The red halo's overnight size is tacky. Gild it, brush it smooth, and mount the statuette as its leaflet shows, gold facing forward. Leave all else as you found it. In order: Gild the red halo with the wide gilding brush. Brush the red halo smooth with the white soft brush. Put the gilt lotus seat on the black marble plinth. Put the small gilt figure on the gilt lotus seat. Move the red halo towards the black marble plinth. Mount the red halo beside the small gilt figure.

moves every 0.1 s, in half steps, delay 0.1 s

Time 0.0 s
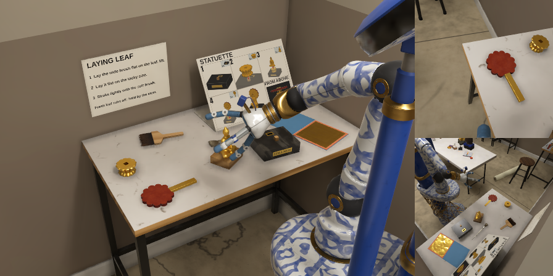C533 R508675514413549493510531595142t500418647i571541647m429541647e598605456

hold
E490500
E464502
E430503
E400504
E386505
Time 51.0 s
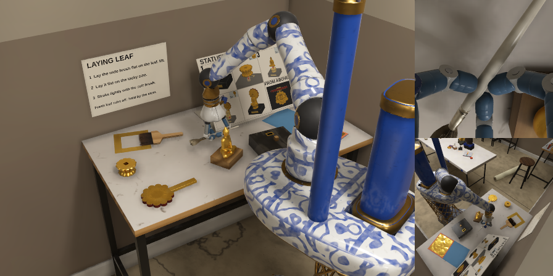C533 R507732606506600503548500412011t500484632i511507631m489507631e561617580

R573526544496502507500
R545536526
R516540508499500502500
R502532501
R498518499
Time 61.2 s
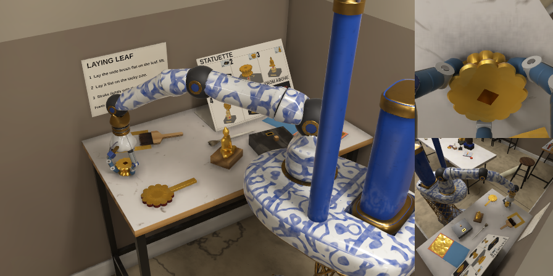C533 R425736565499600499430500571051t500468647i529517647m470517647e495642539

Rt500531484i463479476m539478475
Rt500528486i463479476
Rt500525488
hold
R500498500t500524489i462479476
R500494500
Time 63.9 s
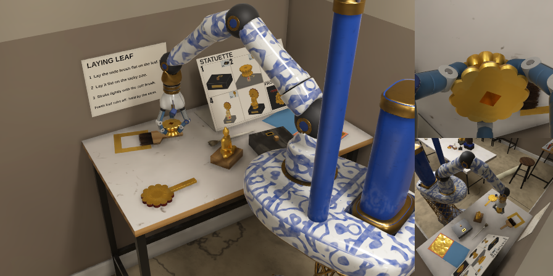C533 R469710590495600500407496538045t500474644i527517646m472518646e527601552

R606490530502476501500i461482475m539480475
R605494525500476500500
R607496519500478500500
R607500517500478500500
R608504514499478502500
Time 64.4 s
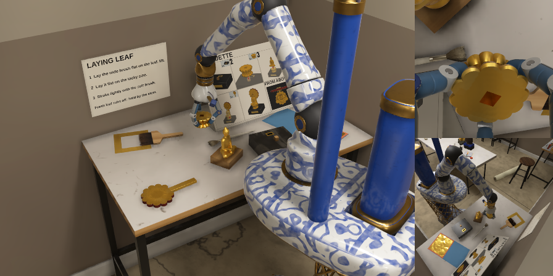C533 R497707597494600499402494517045t500474645i527517646m472518646e545592555

R609506512499478502500
R608506507500478500500t500521491i461482475m540481475
R607510501500478500500
R608512497501476502500
R609514493501476502500
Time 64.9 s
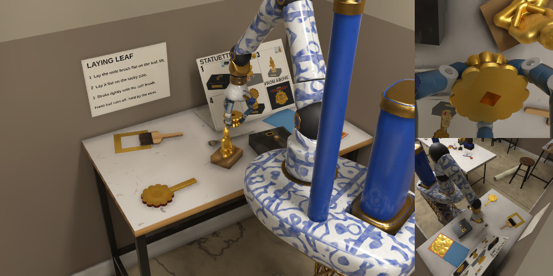C533 R525709599492600499400492497045t500474644i527517646m472518646e562587555

R606516488500478500500t500520492
R603520483500478500500
R602522481499478502500e569502497
R602522481499478502500
R589518484500480500500
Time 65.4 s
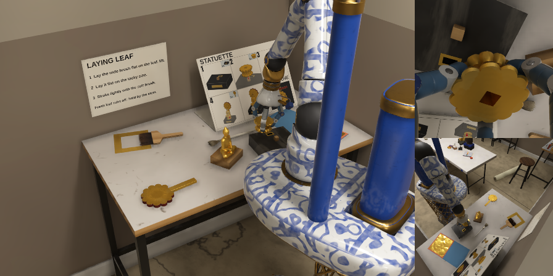C533 R553714596490599498403490476045t500474645i527517646m472518646e580586554

R572514486500484500500
R539508492t500519492i460483474
hold
R500500500
hold
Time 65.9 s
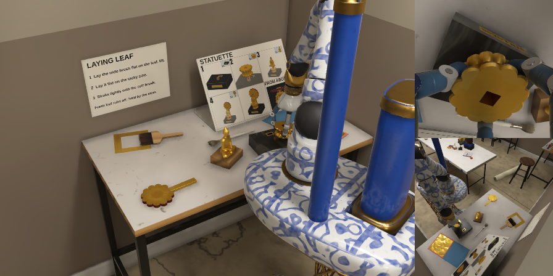C533 R569718593490599497407489465045t500474645i527517646m472518646e590587553

hold
R490504506
R479508509
R475510510501498498500t500518493m540481474
R479510509
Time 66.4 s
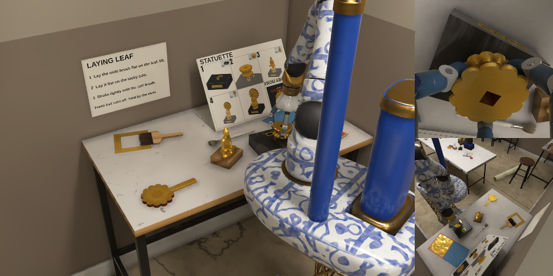C533 R566719594490599496407489465045t500474645i527517646m472518646e588588555

R486510507500500500500
R495512503
R500512500
R500510500
R500512500
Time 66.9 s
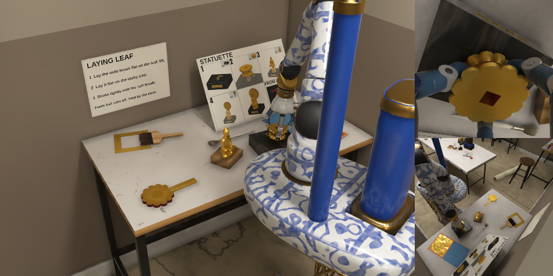C533 R564722596491599496407490465045t500474645i527517646m472518646e586590558

R500520500
R500528500t500525487i464478477m537477477
R500532500
R498532499
hold
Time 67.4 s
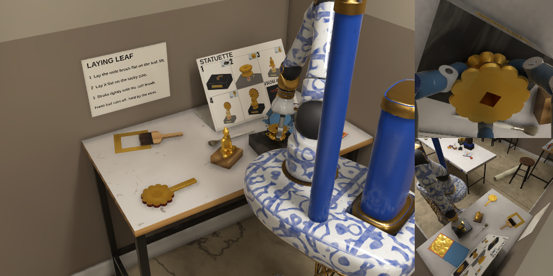C533 R564722596489599497407489465045t500475644i528518645m472519646e587591559

hold
R498524499
R498516499
R498504499
R501492498
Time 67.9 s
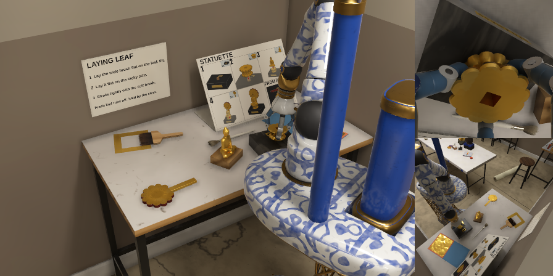C533 R564722596489599496407489465045t500474644i528517645m473519646e588591559

R506482491
R514474485
R522480481
R522490479
R514496485
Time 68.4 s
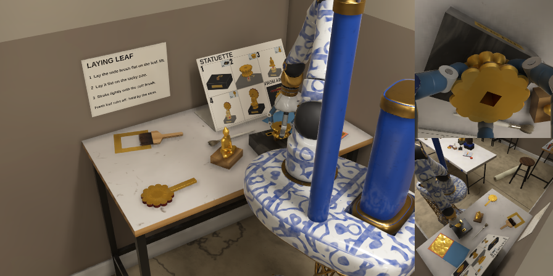C533 R567718593490599497407490465045t500474644i528517646m473518646e588588554

hold
hold
hold
R492504508
R481510518500502500500
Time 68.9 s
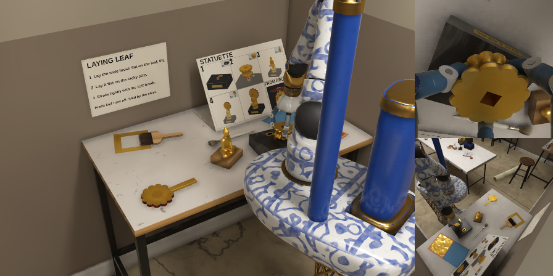C533 R568718591490599496407490465045t500474644i528517646m473518646e589587552

R478512521
R480512520502504501500
R489512512
R495512505
R500510500
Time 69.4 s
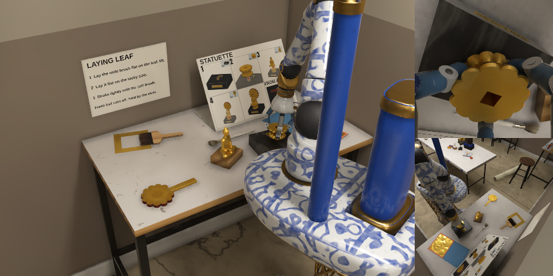C533 R563721596490599497406490467045t500474644i528517646m473518646e586590557

R500512500
R500514500
R500522500
R500528500
R498534499
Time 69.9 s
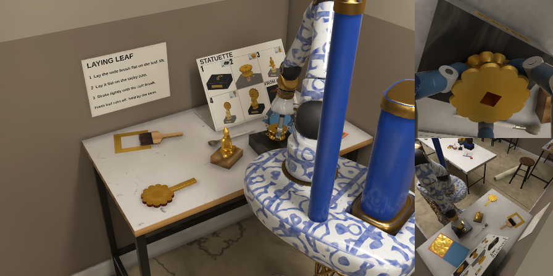C533 R563722596490599497406489467045t500475644i528517645m473519646e587591559

R498534499
R499534498
hold
hold
R498526499
R498518499
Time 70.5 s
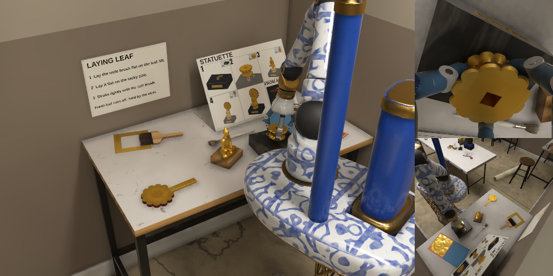C533 R564722596489599497406488467045t500475644i528518645m473519646e588591559

R499506498
R499494498
R506484491
R514476485
R522480481
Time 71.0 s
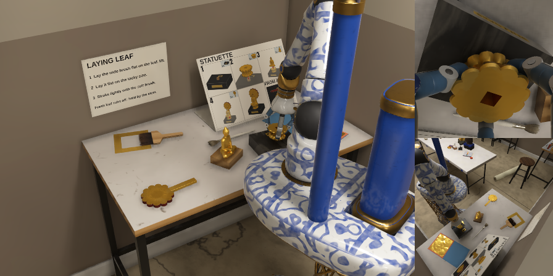C533 R564721595490599497406489467045t500475644i528517645m473519646e587590557

R522490479
R514496487
hold
hold
R500500500
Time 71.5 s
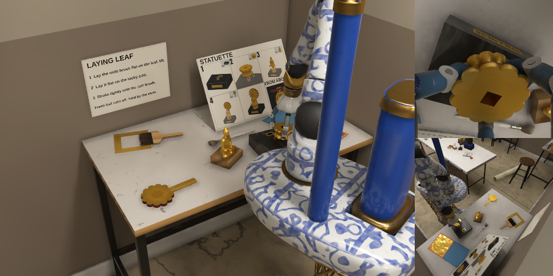C533 R568718591490599498406490467045t500475644i528517646m473519646e589587552

hold
hold
R492504508
R481510516
R476512521
R478512519
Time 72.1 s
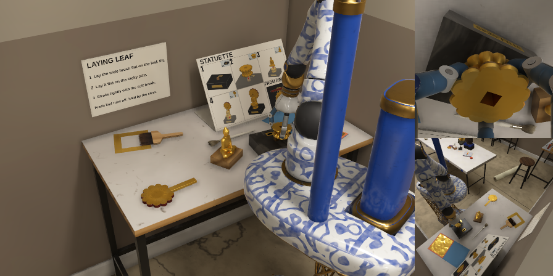C533 R566719593490599497406490467045t500475644i528517646m473519646e588588554

R487510511
R495512503
R500512500
R500512500
R500514500
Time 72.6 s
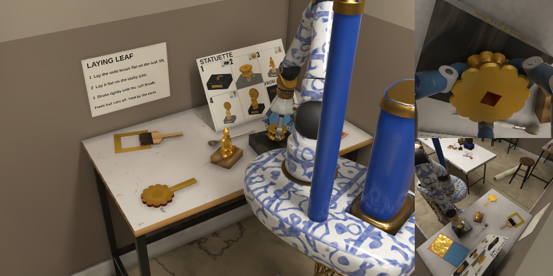C533 R563722596490599497406490467045t500475644i528517646m473519646e586590558

R500516500
R500516500
R500516500
hold
hold
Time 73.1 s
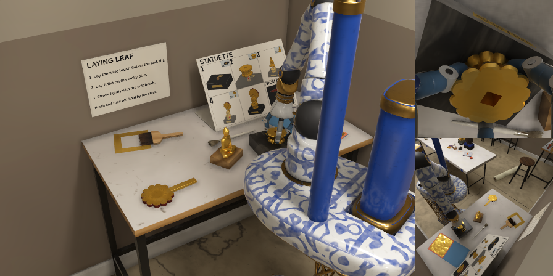C533 R563726596490599497406490467045t500475644i528517645m473519646e586593561

R495504497503500488500t500518492i471482485m529481485
R491502496505500481500t500506498i489494497m510493497
R491502496504500485500t500499500i501500500m500501500
Ri501501500m499502500
Rt500500499i502502500m498502500
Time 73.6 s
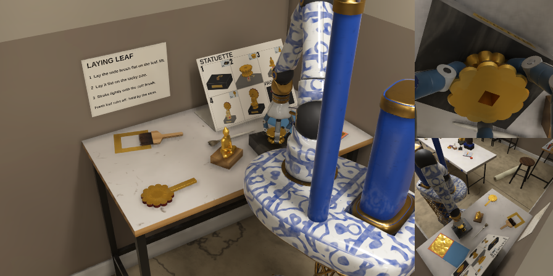C533 R562725595499600500406499467047t500472644i529516646m472518646e577591560

Rt500500499i502502500m498501500
Rt500494500i505504500m495502500
Rt500485502i511506501m488505500
Rt500476502i514508501m485506500
Rt500481502i511505501
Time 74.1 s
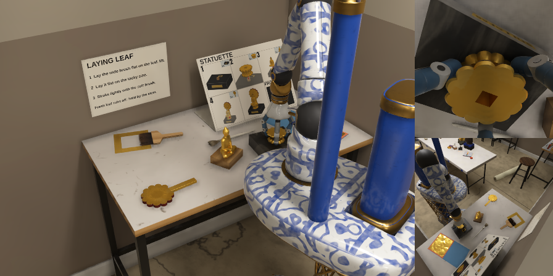C533 R562726595500600500406500467062t500464645i534521646m466522646e576591561

Rt500492500m494502500
hold
Rt500501500
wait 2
R500482500
R498462499t500503500i498499500m503498500
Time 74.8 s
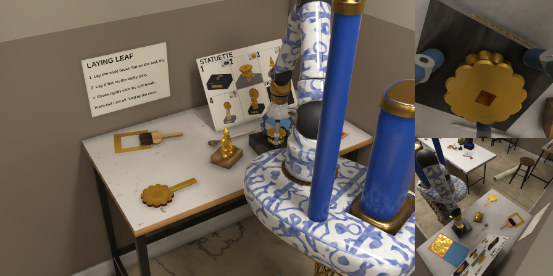C533 R562726595500600500406500467088t500448646i545526647m455526646e576591561

R494446498500504500500t500509500i493496500m507496500
R483442494500510500500t500512500i490494500m511494500
R453450482500526500500t500501500i499499500m502499500
R423462470500542500500t500509499i488494498m512493498
R406470465498550499500t500502500i498499500m502499500
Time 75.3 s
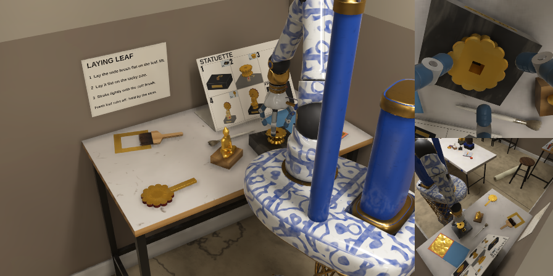C533 R557714593500600500403500476071t500457646i538522647m463521646e574583551

R402470464498552499500t500505500i496498500m502499500
R404470465500552500500t500510498i488493497m511493497
R404472463499552502500t500501500i499500500m499500500
R406472463499552502500m498501501
R408472464499550502500
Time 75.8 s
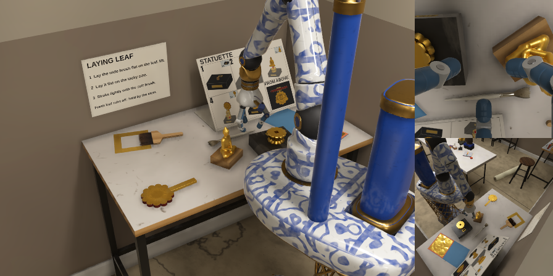C533 R532706584500600500403500522050t500466645i528516645m472516645e560579541

R417476468499544502500
R434480475500536500500
R462488486500522500500i501500500
hold
hold
